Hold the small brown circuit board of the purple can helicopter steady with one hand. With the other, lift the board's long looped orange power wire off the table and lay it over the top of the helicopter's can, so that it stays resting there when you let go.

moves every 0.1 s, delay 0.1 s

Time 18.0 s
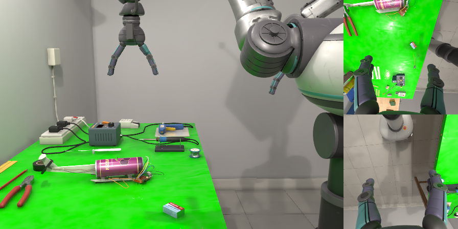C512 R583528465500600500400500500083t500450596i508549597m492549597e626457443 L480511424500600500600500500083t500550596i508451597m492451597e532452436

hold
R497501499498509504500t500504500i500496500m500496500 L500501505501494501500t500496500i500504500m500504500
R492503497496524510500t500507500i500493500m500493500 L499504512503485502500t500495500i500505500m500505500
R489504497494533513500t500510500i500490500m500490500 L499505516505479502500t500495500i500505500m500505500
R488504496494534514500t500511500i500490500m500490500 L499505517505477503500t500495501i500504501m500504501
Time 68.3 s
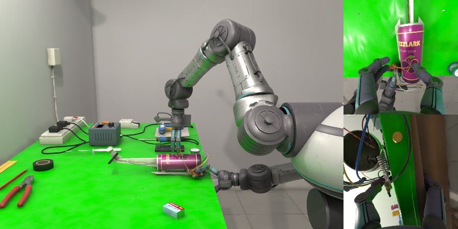C512 R521594465406517530514598490047t500470596i508524597m492532596e615571447 L505570471497600496515504599036t500524596i508477597m492477597e537494441

Rt500502501i500499500m500494501
Rt500503500i500499500m500500501
R500500500t500504500m500501500
Rt500505500
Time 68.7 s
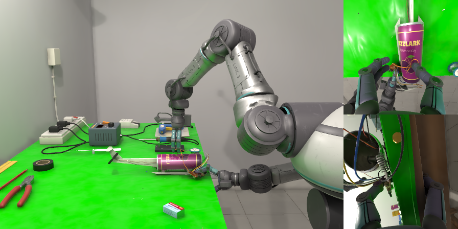C512 R521594465406517530514598490043t500472596i508525597m492528597e615572447 L505570471497600496515504599036t500524596i508477597m492477597e537494441

Rt500505500
Rt500505500
Rt500501500m500499500
Rt500505499i500495499m500495500
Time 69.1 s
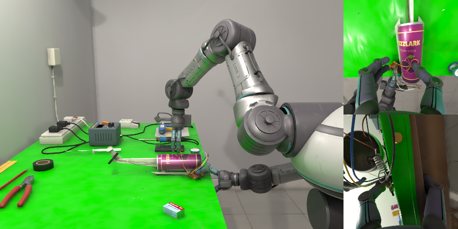C512 R521594465406517530514598490040t500476596i508525597m492529597e615572447 L505570471496600496515504599036t500524596i508477597m492477597e537494441

Rt500510497i500491498m500491499
Rt500515496i500488498m500489499
Ri500488498m500491499
Rt500515496i500486497m500492499
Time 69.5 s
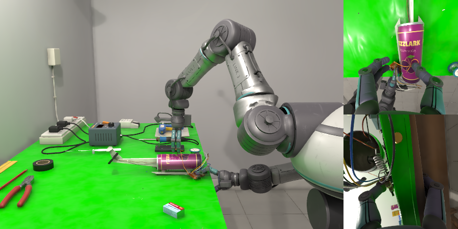C512 R521594465406517530514598490035t500477596i508523597m492525596e615571447 L505570471497600496515504599036t500524596i508477597m492477597e537494441

hold
hold
Rt500515496i500487497
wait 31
Rm500493500
hold
hold
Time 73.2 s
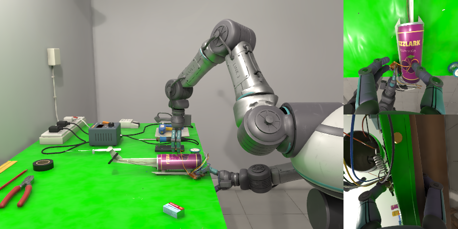C512 R521594465406517530514598490035t500477596i508523597m492525596e615571447 L505570471496600496515504599036t500524596i508477597m492477597e537494441

hold
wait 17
L501500503
L502501506
L503502507
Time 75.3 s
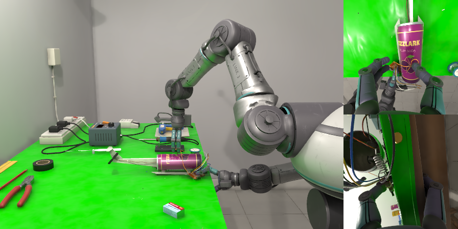C512 R521594465406517530514598490035t500477596i508523597m492525596e615571447 L505570472496600496515504599036t500524596i508477597m492477597e538495442

L503502507
L502502506
L502502505
L502503505
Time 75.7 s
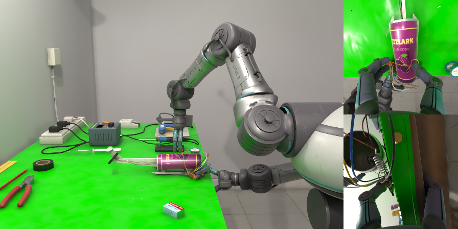C512 R521594465406517530514598490035t500477596i508523597m492525596e615571447 L506572475497600496515505599035t500523596i508477597m492477597e538497443

L502503505
Lt500502500
Lt500503500
hold
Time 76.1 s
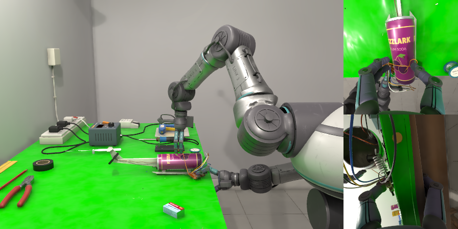C512 R521594465406517530514598490035t500477596i508523597m492525596e615572447 L507573477497600496515505599034t500522596i508477597m492477597e538498444

Lt500504500
hold
Lt500505501
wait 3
Lt500504500
hold
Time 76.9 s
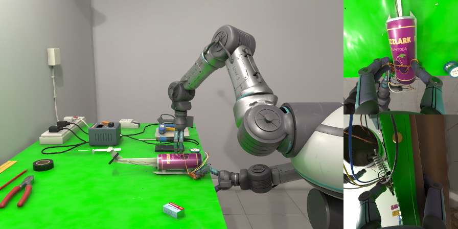C512 R521594465406517530514598490035t500477596i508523597m492525596e615572447 L507573477497600496515505599035t500523596i508477597m492477597e538497444

Lt500505500
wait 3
L500497498499500497500
L500495496498500494500
L499494495498500494500
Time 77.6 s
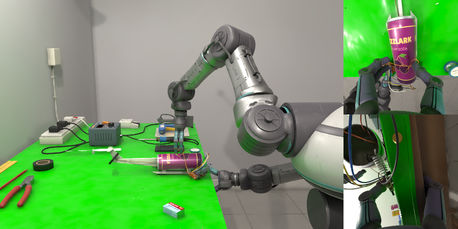C512 R521594465406517530514598490035t500477596i508523597m492525596e615572447 L507572476500600495515505599036t500525596i508477597m492477597e537497444

L499494495498500494500
L500494494498500493500
L500494494498500493500t500502500
L500494495498500494500t500501500
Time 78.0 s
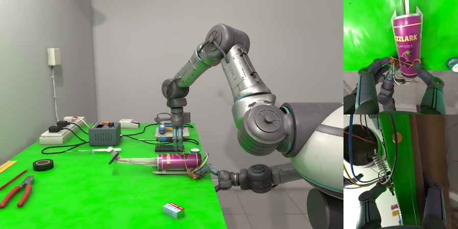C512 R521594465406517530514598490035t500477596i508523597m492525597e615572447 L507569474510599492516507599038t500527596i508477597m492477597e533496442

L500495496498500494500t500500499
L500495497499500496500t500499500
L499495499499500498500
L499496501t500499500
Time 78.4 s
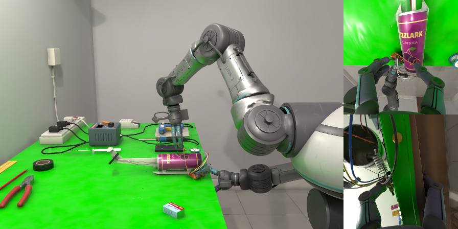C512 R521594465406517530514598490035t500477596i508523597m492525597e615572447 L507567472517598489516508598037t500525596i508477597m492477597e531496441

L499496502
L499496502
L499496502
hold
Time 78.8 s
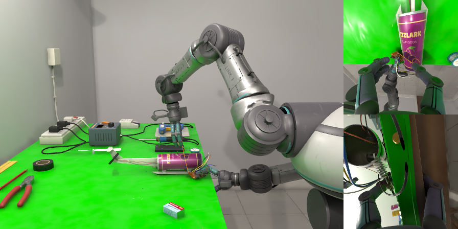C512 R521594465406517530514598490035t500477596i508523597m492525597e615572447 L507566473517598489516509598035t500523596i508477597m492477597e531496441

hold
Ri500486497
Lt500503501
hold
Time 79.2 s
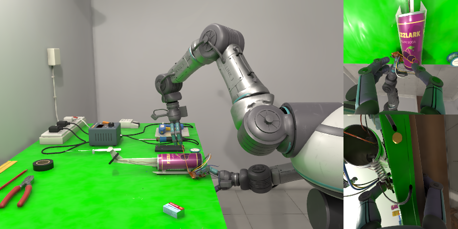C512 R521594465406516530514598490035t500477596i508523597m492525597e615572447 L506566473517598489516509598035t500523596i508477597m492477597e531496441

hold
hold
Lt500502500
hold
hold
Lt500502499
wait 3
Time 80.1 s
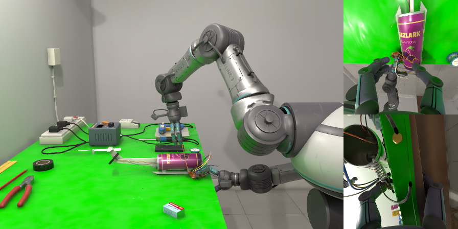C512 R521594465406516530514598490035t500477596i508523597m492525597e615572447 L506566473517598489516509598036t500524596i508477597m492477597e531496441

hold
hold
hold
hold
hold
hold
hold
Lt500502501
hold
hold
Lt500502500
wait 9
Lt500502499
hold
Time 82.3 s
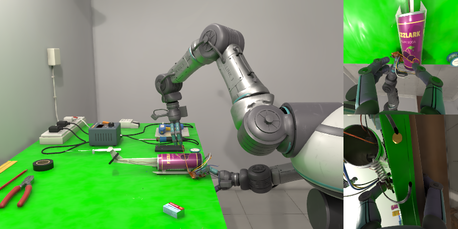C512 R521594465406516530514598490035t500477596i508523597m492525597e615572447 L506566473517598489516509598036t500524596i508477597m492477597e531496441

hold
hold
hold
Ri500486496
Lt500503501
hold
hold
hold
Lt500502500
hold
hold
hold
Lt500501500
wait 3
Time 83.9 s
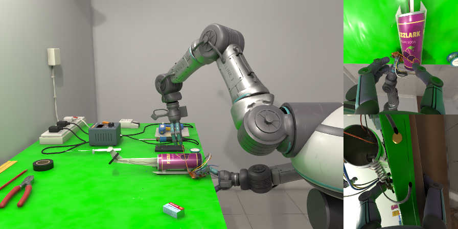C512 R521594465406516530514598490035t500477596i508523597m492525597e615572447 L506566473517598489516509598036t500524596i508477597m492477597e531496441

hold
L501499496
L501499491
L501499489
L501500490
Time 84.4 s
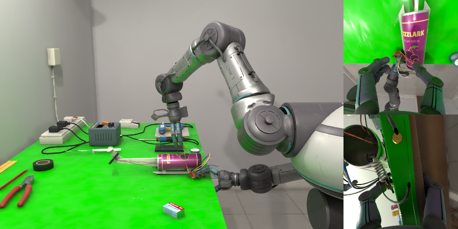C512 R521594465406517530514598490035t500477596i508523597m492525597e615572447 L507565470517598489516508598037t500525596i508477597m492477597e531495439

L501500494t500499500
hold
hold
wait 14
L499502503503507503500t500501500i500498500m500498500
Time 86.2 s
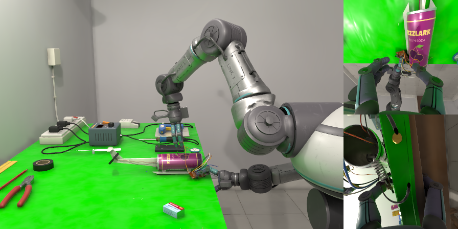C512 R521594465406517530514598490035t500477596i508523597m492525597e615572447 L507565469517598489516508598036t500524596i508477597m492477597e532494439

L497504506506513505500
L496506507506515506500t500505500i500495500m500495500
L496507507506516507500t500501500i500498500m500499500
L495509507506516507500t500504500i500496500m500496500
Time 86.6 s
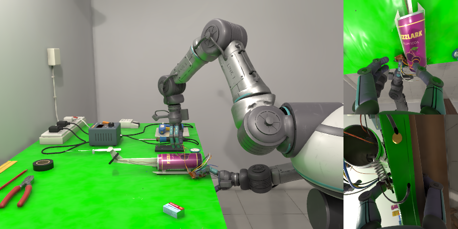C512 R521594465406517530514598490035t500477596i508523597m492525597e615572447 L505568471508600494534503594041t500527596i508474597m492474597e532494439

L494509507506518506500t500506500i500494500m500494500
L492506508504528503500t500508500i500492500m500492500
L491502510501539501500
L491501512500544500500
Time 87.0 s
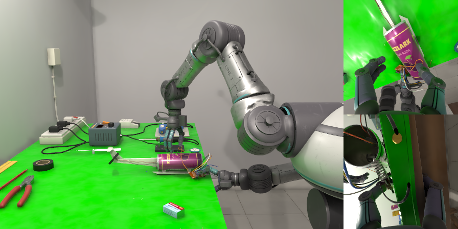C512 R521594465406517530514598490035t500477596i508523597m492525597e615572447 L502571475500600500567500575054t500533596i508468597m492468597e528496439

L493501513500545500500e479509498
L495500514501545500500
L497500515501545500500
L500500516500545500500
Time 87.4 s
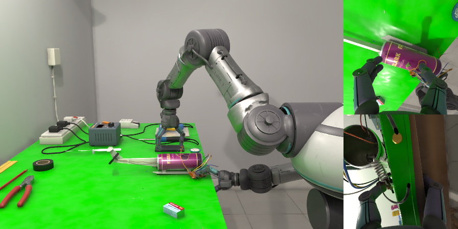C512 R521594465406517530514598490035t500477596i508523597m492525597e615572447 L500571481500600500599500515058t500535596i508466597m492466597e520500438

L502500516500545500500
L504501514500545500500
L505500513500542500500
L503500508500526500500
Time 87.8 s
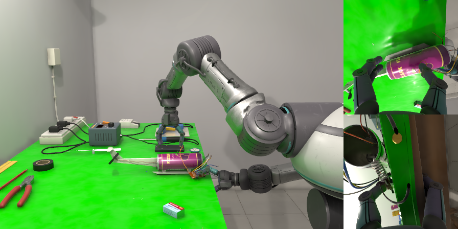C512 R521594465406517530514598490035t500477596i508523597m492525597e615572447 L501572488500600500586500448058t500535596i508466597m492466597e516505441

L501500502500509500500
hold
hold
hold
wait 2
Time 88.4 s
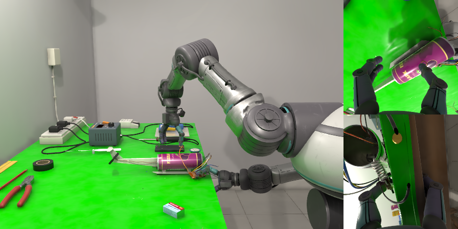C512 R521594465406517530514598490035t500477596i508523597m492525597e615572447 L501572489500600500577500436058t500535596i508466597m492466597e516505441

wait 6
L505500506501521500500
L510500512501542500500
L512500512500548500500
Rt500515497 L513500510500548500500
